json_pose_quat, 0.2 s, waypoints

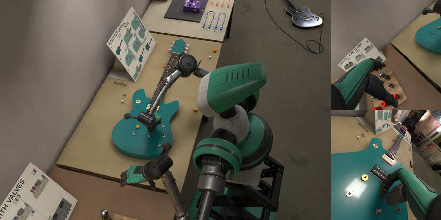R 476 -2 59, 1 -1 -100, 13 -99 1, 12, tips 14 32 124, 24 59 125, 6 59 125, -10 42 56, -22 42 51. L 337 416 259, 0 0 -100, -100 0 0, 96, tips 15 12 123, 21 -106 124, 4 -106 125, -13 -107 122, -28 -104 102. Base. Camera -24 992 1400, 26 -62 -74, -93 -36 -3
{"right": {"position": [0.476, -0.002, 0.059], "rotation": [0.004, 0.998, 0.063, 0.007], "gripper": 0.012, "thumb": [0.014, 0.032, 0.124], "index": [0.024, 0.059, 0.125], "middle": [0.006, 0.059, 0.125], "ring": [-0.010, 0.042, 0.056], "little": [-0.022, 0.042, 0.051]}, "left": {"position": [0.337, 0.416, 0.259], "rotation": [0.000, 0.707, -0.707, 0.000], "gripper": 0.096, "thumb": [0.015, 0.012, 0.123], "index": [0.021, -0.106, 0.124], "middle": [0.004, -0.106, 0.125], "ring": [-0.013, -0.107, 0.122], "little": [-0.028, -0.104, 0.102]}, "base": [0.000, 0.000, 0.000]}

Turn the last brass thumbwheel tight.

{"right": {"position": [0.477, -0.002, 0.059], "rotation": [0.005, 0.984, 0.175, 0.003], "gripper": 0.016, "thumb": [0.014, 0.030, 0.124], "index": [0.024, 0.062, 0.125], "middle": [0.006, 0.062, 0.125]}, "left": {"position": [0.337, 0.415, 0.258]}}
